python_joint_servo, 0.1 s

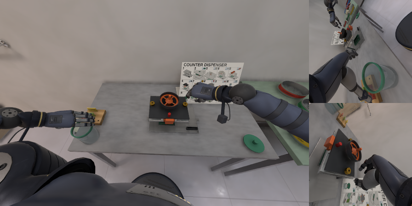R joints 73 47 -80 111 72 -39 -25, 545 -59 233, 46 12 -88, 10 98 19, 15, tips 15 25 124, 15 68 125, 7 43 74, -10 40 65, -22 39 59. L joints 85 128 -109 121 127 -47 -106, 262 463 164, 36 10 -93, -39 92 -5, 96, tips 14 27 114, 21 -121 115, 4 -121 115, -12 -122 112, -28 -117 92. Torso joints 690. Base. Head 17 50. Camera 123 22 656, 61 19 -77, 29 -96 0
right.servo_j([1.274, 0.824, -1.390, 1.944, 1.252, -0.672, -0.432])
right.gripper.move(0.015)
right.move_thumb(0.015, 0.025, 0.124)
right.move_index(0.015, 0.068, 0.125)
right.move_middle(0.007, 0.043, 0.074)
right.move_ring(-0.010, 0.040, 0.065)
right.move_little(-0.022, 0.039, 0.059)
left.servo_j([1.492, 2.239, -1.904, 2.111, 2.214, -0.813, -1.856])
left.gripper.move(0.096)
left.move_thumb(0.014, 0.027, 0.114)
left.move_index(0.021, -0.121, 0.115)
left.move_middle(0.004, -0.121, 0.115)
left.move_ring(-0.012, -0.122, 0.112)
left.move_little(-0.028, -0.117, 0.092)
torso.move(0.690)
base.move(0.000, 0.000, 0.000)
head.move(0.295, 0.879)

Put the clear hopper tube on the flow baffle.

right.servo_j([1.222, 0.889, -1.410, 1.893, 1.356, -0.597, -0.638])
right.gripper.move(0.016)
right.move_middle(0.006, 0.044, 0.075)
right.move_ring(-0.010, 0.039, 0.065)
right.move_little(-0.021, 0.039, 0.059)
left.servo_j([1.529, 2.226, -1.975, 2.040, 2.242, -0.846, -1.951])
left.move_thumb(0.015, 0.027, 0.114)
left.move_index(0.021, -0.120, 0.114)
left.move_middle(0.004, -0.121, 0.116)
left.move_ring(-0.012, -0.121, 0.112)
left.move_little(-0.028, -0.118, 0.091)
